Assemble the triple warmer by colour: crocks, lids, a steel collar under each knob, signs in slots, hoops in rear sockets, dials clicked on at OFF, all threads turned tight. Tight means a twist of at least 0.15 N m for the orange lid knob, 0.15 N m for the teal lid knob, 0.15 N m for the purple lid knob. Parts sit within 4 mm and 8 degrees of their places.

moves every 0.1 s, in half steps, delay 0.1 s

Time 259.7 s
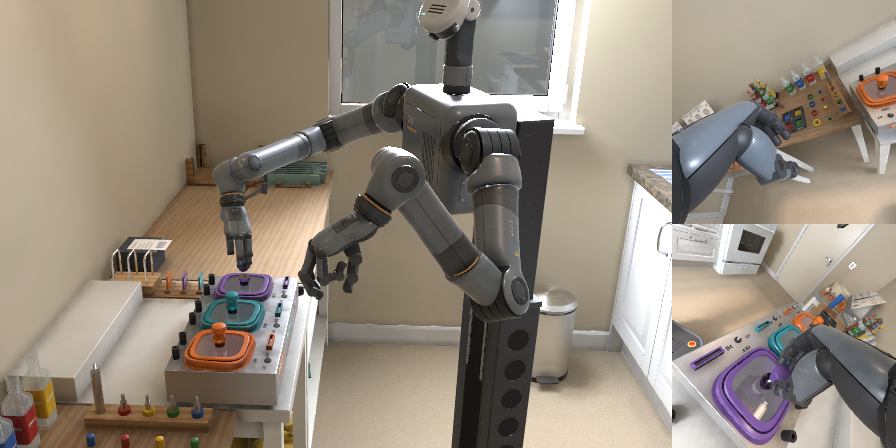C521 R444680658499600499521499402021t516529623i525567624m506567623r486542557e498621744 L501629516501600501596499527036t517480624i526427624m506427624r487460567e578647545

hold
hold
hold
R500504500499500496500
R500508500497500493500
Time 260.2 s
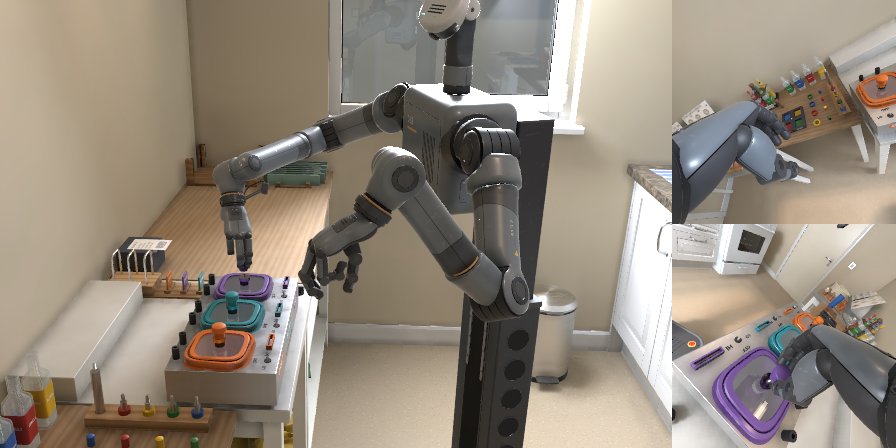C521 R444680658500600499521499402021t516529623i525567624m506567623r486542557e498621744 L501629517501600501596499527036t517480624i526427624m506427624r487460567e578647545

R498508500499500494500
R500508502
R500506500
R500506500
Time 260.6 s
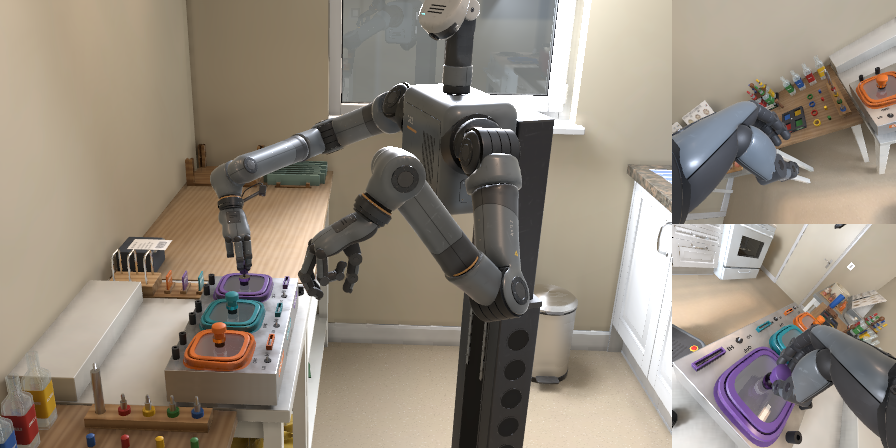C521 R444682658503600498521498402021t516529623i525567624m506567623r486542557e498622743 L501629517501600501596499527036t517480624i526427624m506427624r487460567e578647545

R500504500
R500504500
hold
Rt505526490m500487495
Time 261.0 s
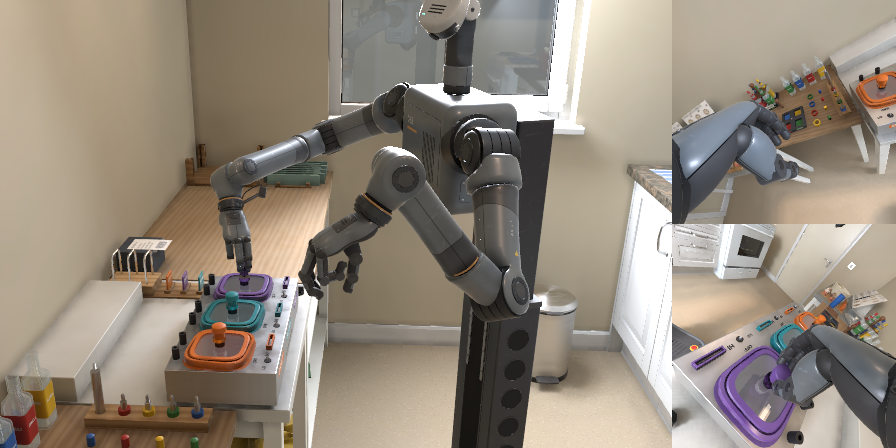C521 R444683658503600498521498402021t516529623i525567624m506567623r486542557e498623743 L501629517501600501596499527036t517480624i526427624m506427624r487460567e578647545

R500500500
hold
hold
R502502500501500504500t503520494i499489497m500491497
